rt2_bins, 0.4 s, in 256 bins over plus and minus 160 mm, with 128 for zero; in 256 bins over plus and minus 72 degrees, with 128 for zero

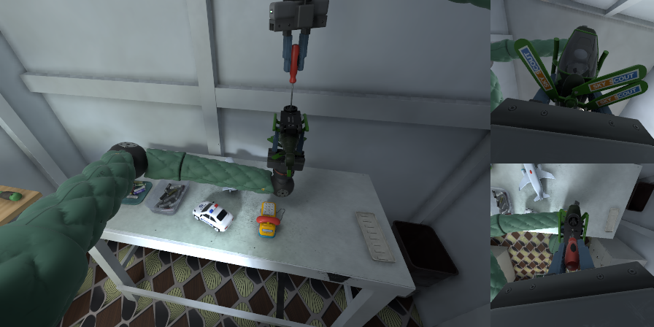R 677 -16 567, -1 -7 -100, 32 -94 6, 22. L 651 -29 398, 0 1 100, -1 100 -1, 57. Base. Head 9 39. Camera 149 14 689, 76 13 -64, 16 -99 0

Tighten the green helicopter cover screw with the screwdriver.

0 127 129 128 128 129 157 255 128 128 128 128 128 128 146 128 128 128 128 128
